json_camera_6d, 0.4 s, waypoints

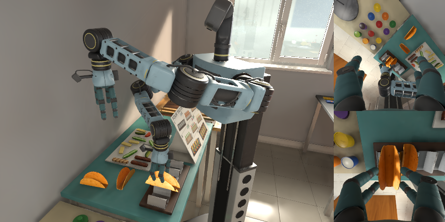R -26 268 949, -1 91 41, 32 -39 86, 43, tips 19 -29 131, 19 30 131, -19 30 131, -19 -29 131. L -206 -13 762, -1 91 42, -39 -39 84, 112, tips 19 66 131, 19 -66 131, -19 -66 131, -19 66 131. Base. Camera 1629, 1 -91 -42
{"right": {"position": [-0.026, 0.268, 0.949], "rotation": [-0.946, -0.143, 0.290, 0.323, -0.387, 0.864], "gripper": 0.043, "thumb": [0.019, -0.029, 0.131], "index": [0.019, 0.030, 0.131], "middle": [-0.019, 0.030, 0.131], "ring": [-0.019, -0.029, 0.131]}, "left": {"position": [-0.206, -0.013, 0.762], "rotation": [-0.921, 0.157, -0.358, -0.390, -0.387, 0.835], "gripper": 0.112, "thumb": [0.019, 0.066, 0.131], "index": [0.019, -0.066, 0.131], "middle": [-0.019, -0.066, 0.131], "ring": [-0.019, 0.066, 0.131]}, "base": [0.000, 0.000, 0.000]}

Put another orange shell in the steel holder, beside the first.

{"right": {"position": [-0.027, 0.281, 0.956], "rotation": [-0.947, -0.141, 0.290, 0.322, -0.388, 0.863], "gripper": 0.028, "thumb": [0.019, -0.025, 0.130], "index": [0.019, 0.023, 0.129], "middle": [-0.019, 0.023, 0.129], "ring": [-0.019, -0.022, 0.129]}, "left": {"position": [-0.206, -0.013, 0.762], "rotation": [-0.921, 0.155, -0.358, -0.390, -0.387, 0.836], "gripper": 0.112, "thumb": [0.019, 0.066, 0.131], "index": [0.019, -0.066, 0.131], "middle": [-0.019, -0.066, 0.131], "ring": [-0.019, 0.066, 0.131]}, "base": [0.000, 0.000, 0.000]}
